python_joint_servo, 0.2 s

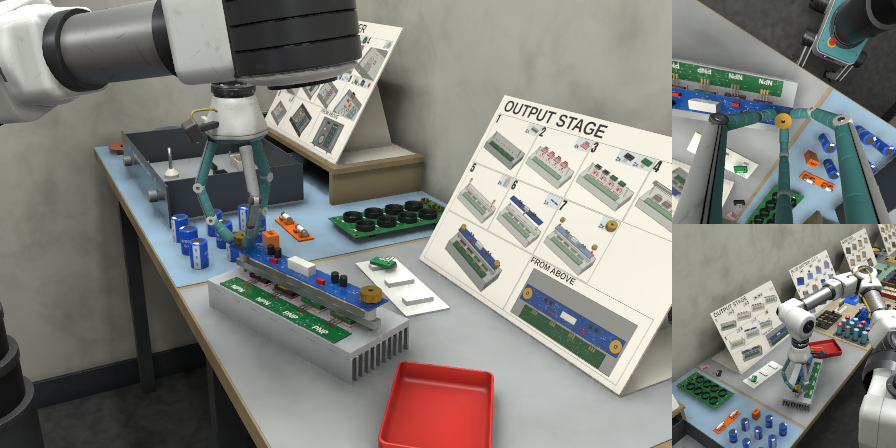R joints 119 65 -110 132 -84 84 165, 361 -207 881, 1 0 -100, 18 98 0, 24, tips 0 -20 199, 16 8 200, -16 9 200. Torso joints 260. Base. Camera -59 -1003 1246, 55 75 -36, 80 -59 0
arm.servo_j([2.077, 1.132, -1.927, 2.296, -1.459, 1.461, 2.881])
arm.gripper.move(0.024)
arm.move_thumb(0.000, -0.020, 0.199)
arm.move_index(0.016, 0.008, 0.200)
arm.move_middle(-0.016, 0.009, 0.200)
torso.move(0.260)
base.move(0.000, 0.000, 0.000)

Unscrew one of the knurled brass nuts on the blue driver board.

arm.servo_j([2.076, 1.133, -1.926, 2.297, -1.459, 1.462, 2.918])
arm.gripper.move(0.007)
arm.move_thumb(0.000, -0.009, 0.197)
arm.move_index(0.005, 0.003, 0.196)
arm.move_middle(-0.006, 0.003, 0.196)
